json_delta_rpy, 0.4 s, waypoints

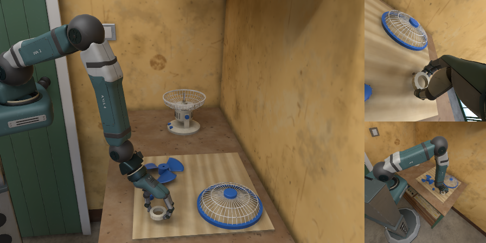R 355 -416 45, 0 0 -100, 55 -83 0, 45, tips 15 17 124, 25 77 125, 6 76 125. Base. Camera -33 -1189 777, 47 77 -43, 85 -52 1

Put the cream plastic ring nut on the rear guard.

{"arm": {"position": {"x": 16.2, "y": 20.2, "z": 79.1}, "rotation": {"roll": 0.0, "pitch": -0.1, "yaw": 2.9}, "grip": 0.31, "thumb": {"thumb_x": 1.1, "thumb_y": 19.6, "thumb_z": -4.0}, "index": {"index_x": -1.4, "index_y": -11.3, "index_z": -1.8}, "middle": {"middle_x": 0.1, "middle_y": -9.5, "middle_z": -2.8}}, "base": {"forward": -0.1, "left": 0.0, "turn_left": 0.0}}
